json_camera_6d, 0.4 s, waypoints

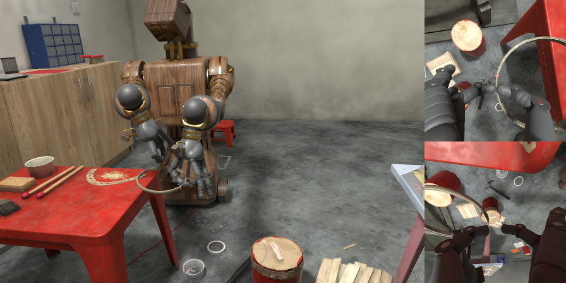R -165 57 1018, 39 85 36, 0 -39 92, 18, tips 0 -19 129, 23 98 133, 0 17 131, -23 99 133. L -87 137 920, -16 99 7, -87 -17 46, 0, tips 0 11 129, 23 -77 145, 0 -6 130, -23 -79 145. Camera 980, -5 -94 -34
{"right": {"position": [-0.165, 0.057, 1.018], "rotation": [-0.920, 0.363, 0.151, -0.002, -0.389, 0.921], "gripper": 0.018, "thumb": [0.000, -0.019, 0.129], "index": [0.023, 0.098, 0.133], "middle": [0.000, 0.017, 0.131], "ring": [-0.023, 0.099, 0.133]}, "left": {"position": [-0.087, 0.137, 0.920], "rotation": [-0.461, -0.008, -0.887, -0.874, -0.171, 0.455], "gripper": 0.000, "thumb": [0.000, 0.011, 0.129], "index": [0.023, -0.077, 0.145], "middle": [0.000, -0.006, 0.130], "ring": [-0.023, -0.079, 0.145]}}

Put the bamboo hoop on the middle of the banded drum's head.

{"right": {"position": [-0.165, 0.057, 1.020], "rotation": [-0.920, 0.362, 0.152, 0.000, -0.389, 0.921], "gripper": 0.018, "thumb": [0.000, -0.018, 0.128], "index": [0.023, 0.102, 0.129], "middle": [0.000, 0.017, 0.131], "ring": [-0.023, 0.103, 0.129]}, "left": {"position": [-0.089, 0.136, 0.921], "rotation": [-0.463, -0.008, -0.887, -0.873, -0.173, 0.457], "gripper": 0.000, "thumb": [0.000, -0.002, 0.120], "index": [0.023, -0.077, 0.145], "middle": [0.000, 0.016, 0.114], "ring": [-0.023, -0.078, 0.145]}}
